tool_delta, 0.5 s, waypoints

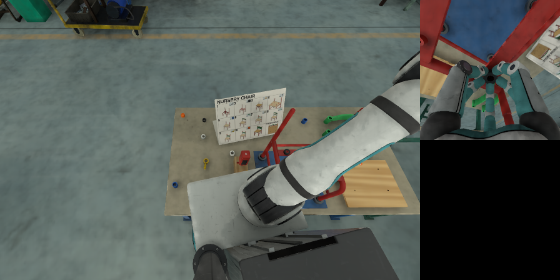R 542 763 348, 0 99 14, 30 -13 94, 22, tips 0 -19 145, 19 -6 145, 12 16 143, -10 15 144, -18 -5 143. Base. Head -12 62. Camera 1033, 0 88 47, 100 0 0

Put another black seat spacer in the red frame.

R500500506515495500485t500506497i491504495m494495496r508490493l505503497 B500500500 E501500
